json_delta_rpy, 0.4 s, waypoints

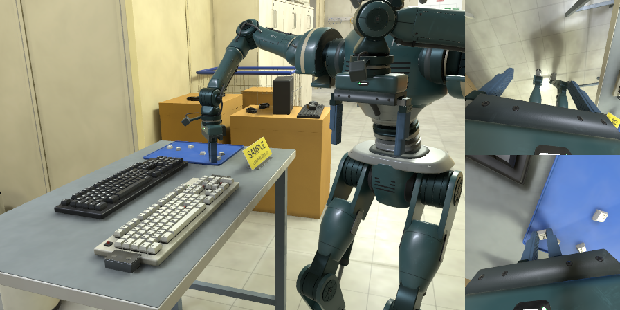R 243 -504 16, 0 0 -100, -49 -87 0, 17. L 489 170 228, 0 0 -100, 0 -100 0, 110. Base. Camera 1171 509 419, -68 -68 -28, -70 72 -3

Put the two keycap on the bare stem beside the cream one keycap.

{"right": {"position": {"x": 8.5, "y": 9.2, "z": 24.1}, "rotation": {"roll": 0.1, "pitch": 0.0, "yaw": 6.9}, "grip": 0.12}, "left": {"position": {"x": 0.1, "y": -0.2, "z": 0.0}}, "base": {"forward": -0.2, "left": -0.1, "turn_left": 0.0}}
